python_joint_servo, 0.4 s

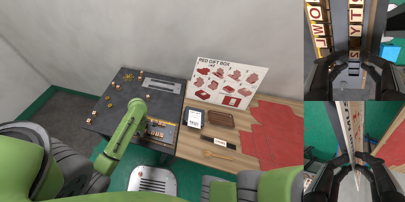R joints 101 -5 94 48 114 153 4, -18 -672 1117, -10 -36 -93, 98 14 -16, 0, tips 18 -7 146, 18 7 146, -18 7 146, -18 -6 146. L joints -18 -58 91 70 47 -129 57, 350 105 863, 0 -1 -100, -99 13 0, 39, tips 18 28 146, 18 -27 147, -18 -25 146, -18 25 146. Torso joints 704. Base. Head 8 55. Camera 102 7 1540, 57 8 -82, 14 -99 0
right.servo_j([1.761, -0.090, 1.635, 0.842, 1.982, 2.675, 0.069])
right.gripper.move(0.000)
right.move_thumb(0.018, -0.007, 0.146)
right.move_index(0.018, 0.007, 0.146)
right.move_middle(-0.018, 0.007, 0.146)
right.move_ring(-0.018, -0.006, 0.146)
left.servo_j([-0.319, -1.016, 1.588, 1.229, 0.821, -2.258, 1.001])
left.gripper.move(0.039)
left.move_thumb(0.018, 0.028, 0.146)
left.move_index(0.018, -0.027, 0.147)
left.move_middle(-0.018, -0.025, 0.146)
left.move_ring(-0.018, 0.025, 0.146)
torso.move(0.704)
base.move(0.000, 0.000, 0.000)
head.move(0.140, 0.959)

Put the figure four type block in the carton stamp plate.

right.servo_j([1.758, -0.093, 1.641, 0.841, 1.977, 2.675, 0.067])
right.gripper.move(0.001)
right.move_thumb(0.018, 0.018, 0.130)
right.move_index(0.019, -0.028, 0.123)
right.move_middle(-0.019, -0.028, 0.124)
right.move_ring(-0.019, 0.031, 0.118)
left.servo_j([-0.314, -1.032, 1.630, 1.224, 0.846, -2.294, 1.019])
left.gripper.move(0.040)
left.move_middle(-0.018, -0.027, 0.146)
left.move_ring(-0.018, 0.028, 0.146)
